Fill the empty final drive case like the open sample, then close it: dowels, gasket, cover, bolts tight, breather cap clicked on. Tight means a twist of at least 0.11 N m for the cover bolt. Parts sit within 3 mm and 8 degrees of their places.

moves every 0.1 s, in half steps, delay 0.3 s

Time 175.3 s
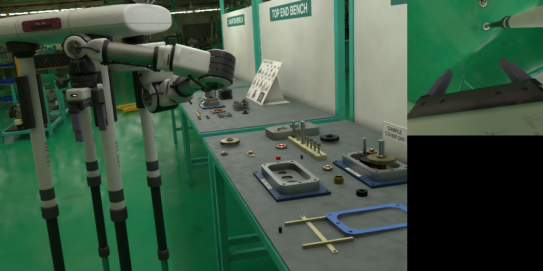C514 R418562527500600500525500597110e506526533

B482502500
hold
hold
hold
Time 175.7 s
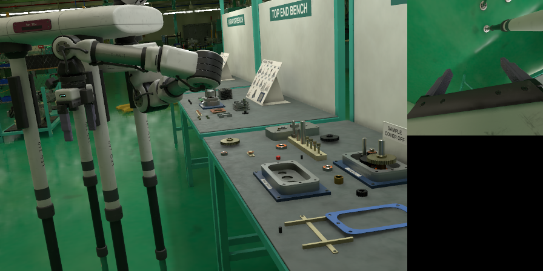C514 R408562531501600500525500597110e496526536

hold
hold
hold
hold
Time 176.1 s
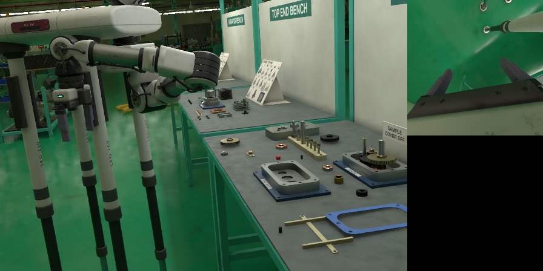C514 R408562531500600500525500597110e495526537

hold
B502499500
B510496500
B519493500
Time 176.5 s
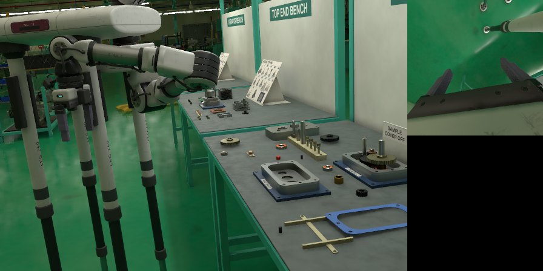C514 R408562531500600500525500597110e495526537

B521492500
B513495500
hold
hold
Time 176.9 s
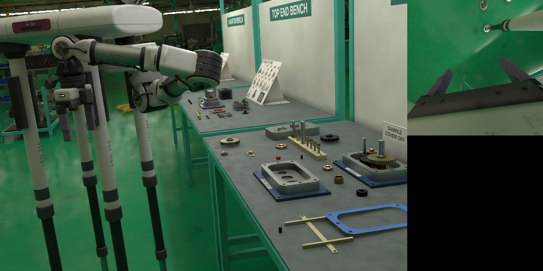C514 R412562528500600500525500597110e501526533

hold
hold
hold
hold
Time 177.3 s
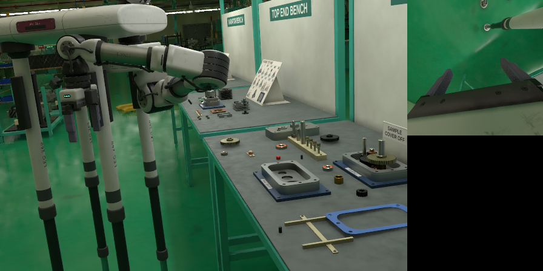C514 R414562527500600500525500597110e501526532

hold
hold
B498501500
B490504500
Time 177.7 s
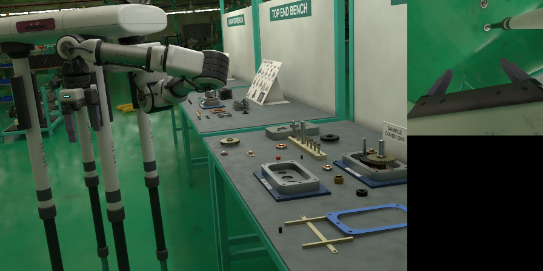C514 R414562527500600500525500597110e501526532

B481508500
B479508500
B487505500
hold
hold
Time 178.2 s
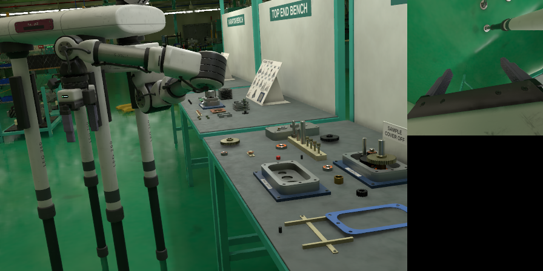C514 R411562529500600500525500597110e498526535

hold
hold
hold
hold
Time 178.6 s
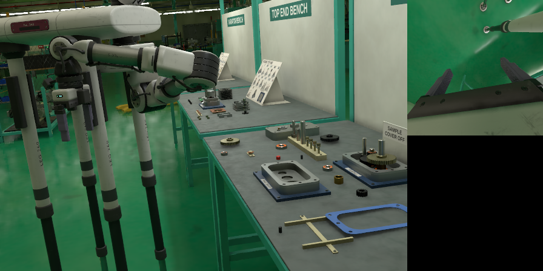C514 R408562531500600500525500597110e495526537

hold
B508499500
B520498500
B529498500
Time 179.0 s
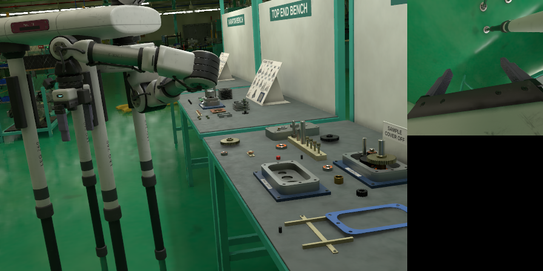C514 R408562531500600500525500597110e495526537

B526498500
B513499500
hold
hold
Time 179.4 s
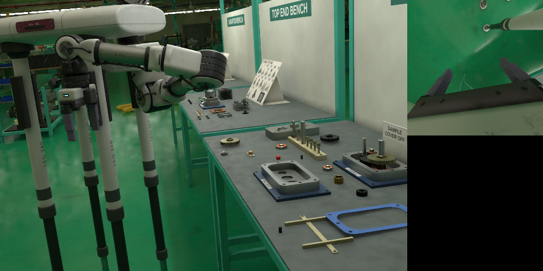C514 R417562528500600500525500597110e505526533

hold
hold
hold
hold
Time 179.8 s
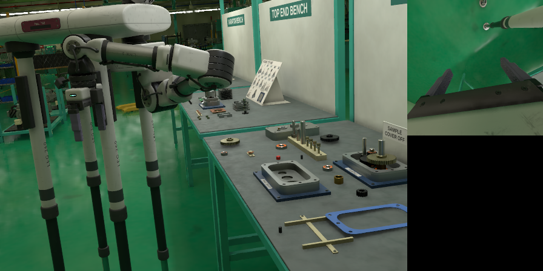C514 R417562528500600500525500597110e505526533

hold
hold
B496500500
B485501500
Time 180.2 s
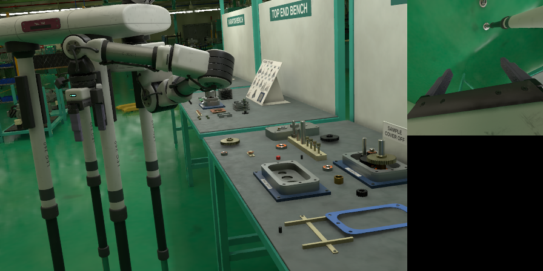C514 R418562528500600500525500597110e505526533

B474503500
B472503500
B481502500
hold
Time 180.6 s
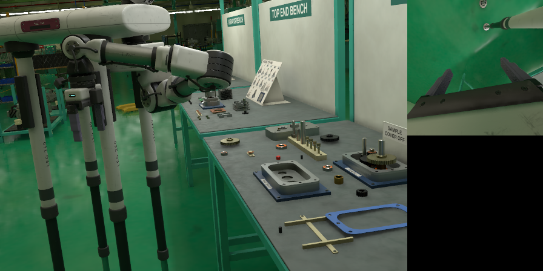C514 R414562529500600500525500597110e500526535

hold
hold
hold
hold
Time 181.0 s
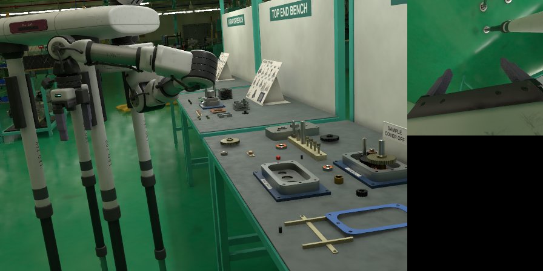C514 R407562532501600500525500597110e494526537

hold
hold
B504498500
B512493500
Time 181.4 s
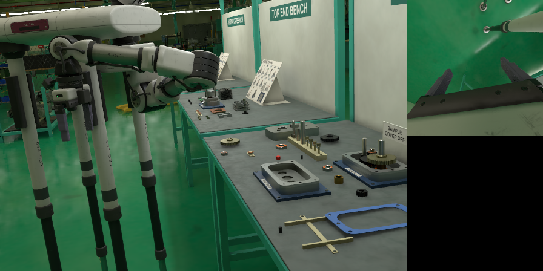C514 R408562531500600500525500597110e495526537

B519490500
B518490500
hold
hold
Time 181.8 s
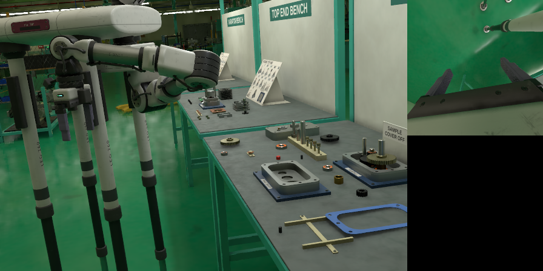C514 R409562530501600500525500597110e497526535

hold
hold
hold
hold
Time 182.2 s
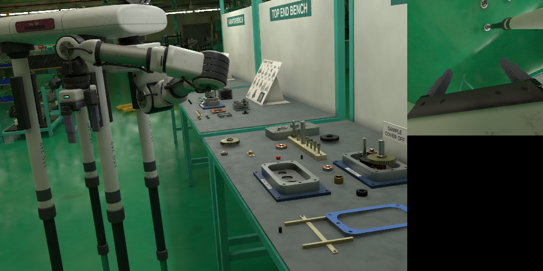C514 R413562526500600500525500597110e501526532

hold
B502499500
B509495500
B518489500
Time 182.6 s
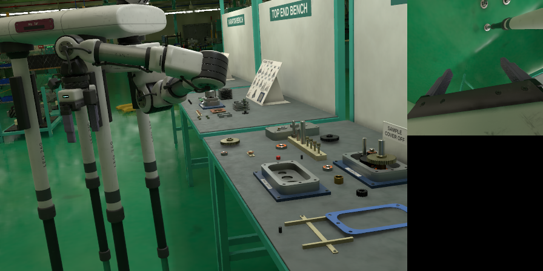C514 R413562526500600500525500597110e500526532

B522487500
B515490500
hold
hold
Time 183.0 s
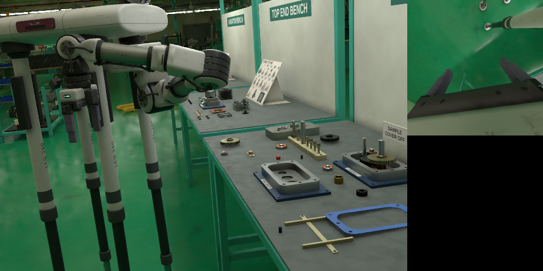C514 R416562524501600500525500597110e503526529

hold
hold
hold
hold
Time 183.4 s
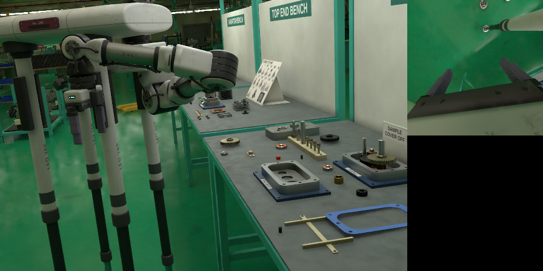C514 R419562520500600500525500597110e507526525

hold
hold
B500501500
B498506500
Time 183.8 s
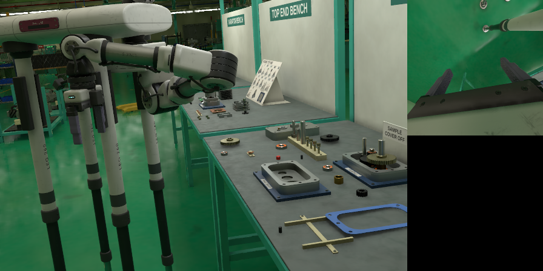C514 R419562520500600500525500597110e506526525

B495514500
B493519500
B493517500
hold
hold
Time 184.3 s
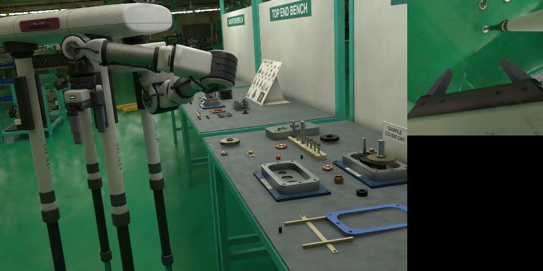C514 R419562522500600500525500597110e506526528

hold
hold
hold
hold
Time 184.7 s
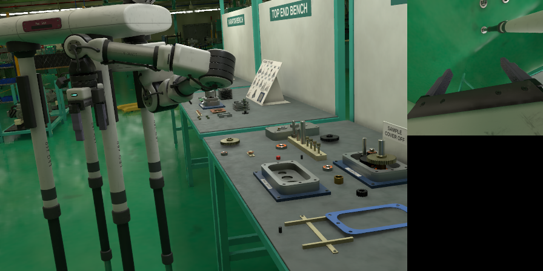C514 R418562527500600500525500597110e506526533

hold
B497502500
B488507500
B479511500
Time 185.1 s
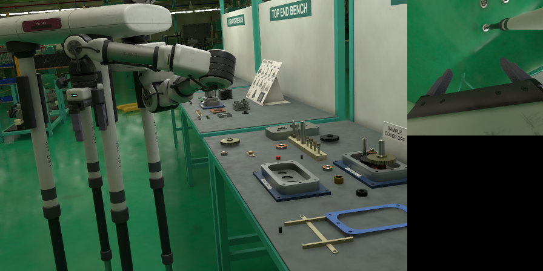C514 R418562527500600500525500597110e506526533

B479511500
hold
hold
hold
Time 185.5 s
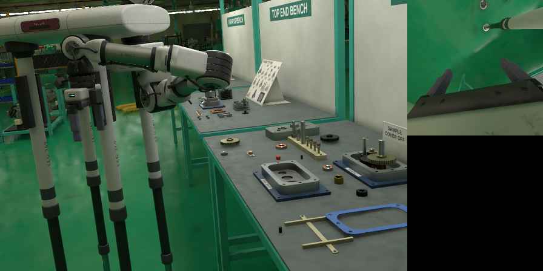C514 R413562532500600500525500597110e500526538

hold
hold
hold
hold
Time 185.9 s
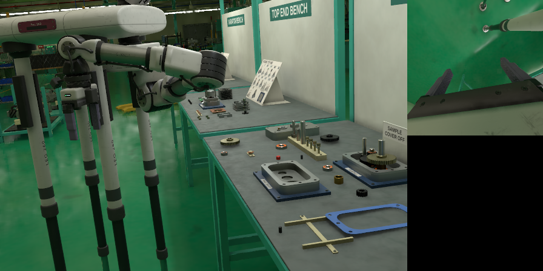C514 R413562533500600500525500597110e500526538

hold
hold
B503498500
B512493500
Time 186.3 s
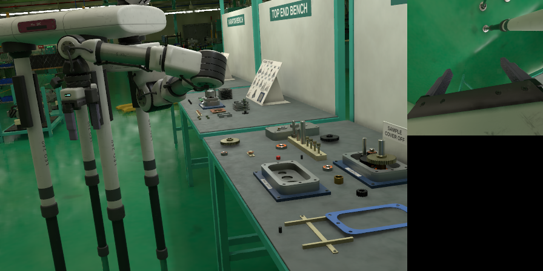C514 R413562533500600500525500597110e500526538

B520488500
B520488500
hold
hold
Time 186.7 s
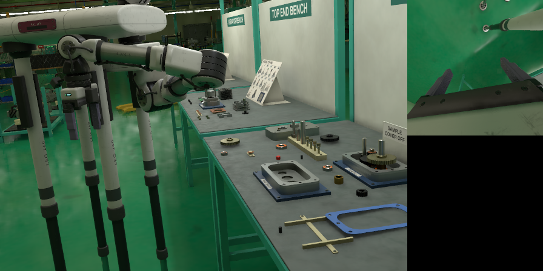C514 R415562531501600500525500597110e503526535

hold
hold
hold
hold
